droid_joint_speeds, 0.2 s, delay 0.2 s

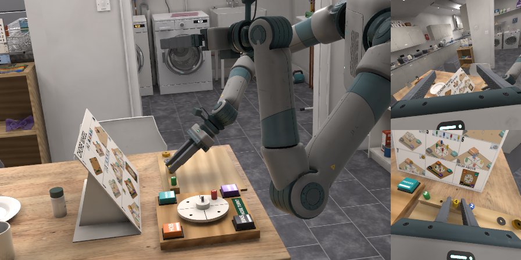R joints 62 42 -101 107 4 -49 -96, 683 -146 59, 74 26 -62, 33 -94 0, 30. L joints 40 27 12 137 -108 87 0, 572 205 539, 70 -70 -14, -71 -70 -11, 128. Torso joints 755. Base. Camera 484 1402 738, 7 -94 -33, -100 -5 -6

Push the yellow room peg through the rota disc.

[0.04, 0.01, 0.00, 0.04, 0.05, -0.02, -0.02, 1.00, 0.00, 0.00, 0.00, 0.00, 0.00, 0.00, 0.00, 0.00, 0.000, 0.000, 0.000, 0.00]
